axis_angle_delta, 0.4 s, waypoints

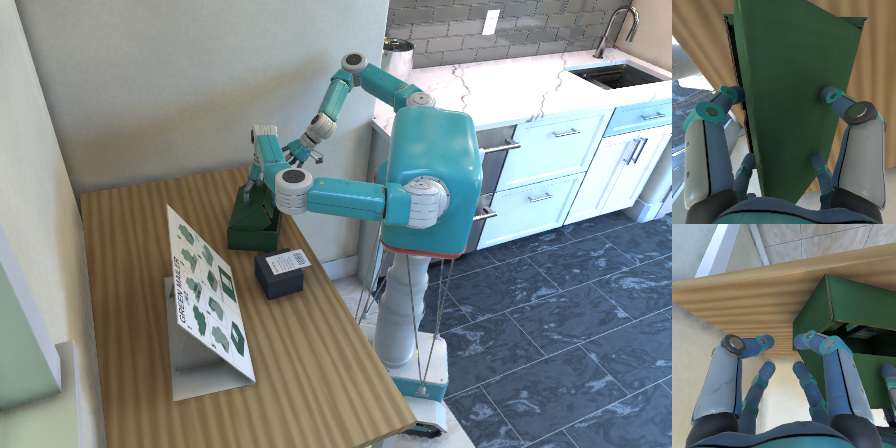R 494 -161 927, 62 22 -76, 24 87 44, 34, tips 0 -24 123, 23 0 123, 0 24 123, -23 0 123. L 515 29 938, 6 1 -100, 60 80 4, 103, tips 0 58 123, 59 0 123, 0 -59 123, -57 0 123. Base. Camera 161 1305 1870, 7 -78 -62, -99 -14 7

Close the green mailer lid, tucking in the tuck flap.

right position: 0.0 0.0 0.0; rotation: -0.04 -0.09 -1.00 0.5; gripper: 3.5; thumb: 0.0 0.0 0.1; index: 0.0 0.0 0.0; middle: 0.0 0.0 0.0; ring: 0.0 0.0 0.0
left position: -0.7 0.1 -1.8; rotation: 0.16 -0.99 -0.01 10.6; gripper: 7.8; thumb: 0.0 -0.6 0.0; index: -1.3 0.0 0.1; middle: 0.0 1.2 0.1; ring: 1.0 0.0 0.1
base: 0.1 0.0 0.0
